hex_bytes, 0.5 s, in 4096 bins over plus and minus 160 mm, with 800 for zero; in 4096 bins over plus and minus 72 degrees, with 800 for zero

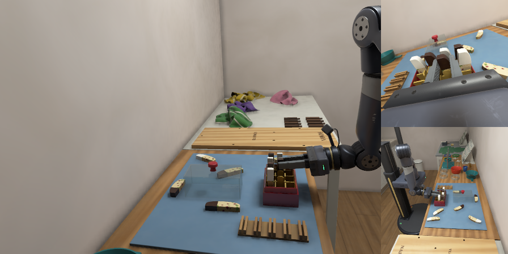R 247 368 826, -95 14 26, 27 -1 96, 26. Base. Camera 463, -2 27 96, 100 8 0

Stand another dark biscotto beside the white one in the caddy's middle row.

8007FB800800800800BB3800800800
